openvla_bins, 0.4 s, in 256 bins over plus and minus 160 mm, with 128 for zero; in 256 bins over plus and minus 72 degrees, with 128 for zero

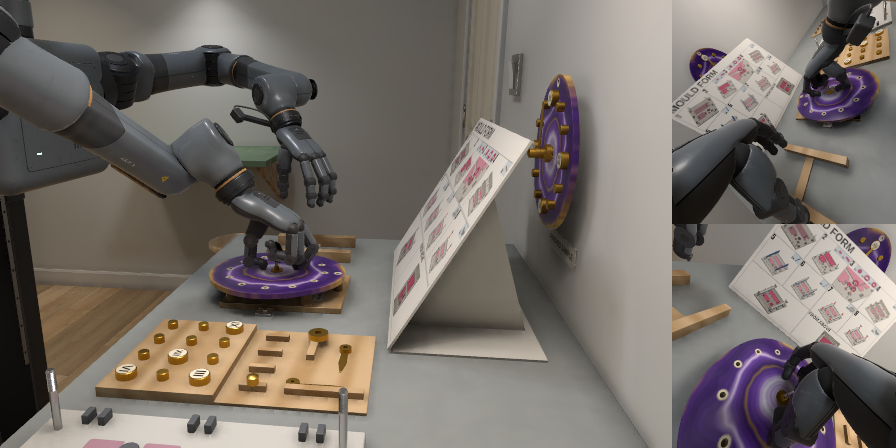R -88 74 872, 0 97 23, 99 3 -11, 22, tips 17 19 107, 26 72 109, 6 44 75, -13 40 66. L -72 -56 1081, -1 97 25, -68 -19 71, 82, tips 17 3 124, 28 -96 124, 6 -96 125, -17 -96 121. Base. Camera 313, 0 -97 -25

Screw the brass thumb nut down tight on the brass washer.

129 107 120 128 125 127 55 128 128 128 128 128 128 128 128 128 128 128 128 128 128 128 128 128 128 218 128 128 128 128 128 128 128 128 128 128 128 128 128 128 128
